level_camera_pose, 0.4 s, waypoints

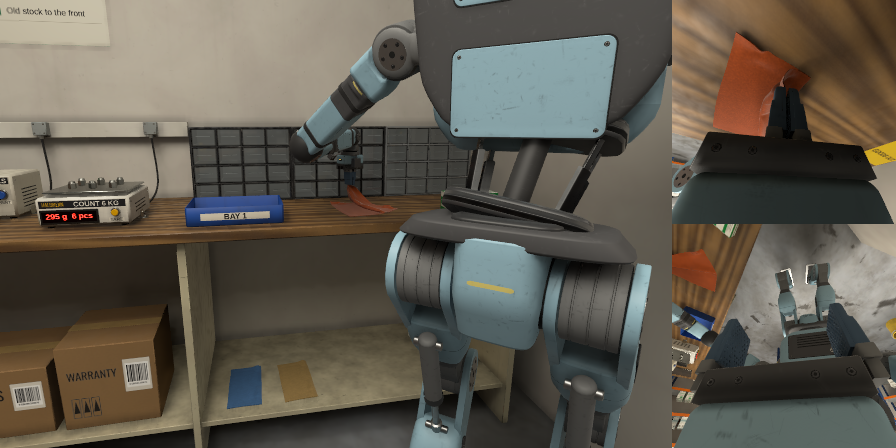R 559 -333 1268, 0 100 0, 83 0 -56, 94. L 54 214 1635, -1 100 -1, 80 2 60, 2. Camera 1162, 0 23 97, 100 0 0
R640417567500600500583500444094 L513553659499600499580502560002

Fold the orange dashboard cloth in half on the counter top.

L501565656499600500588501548000
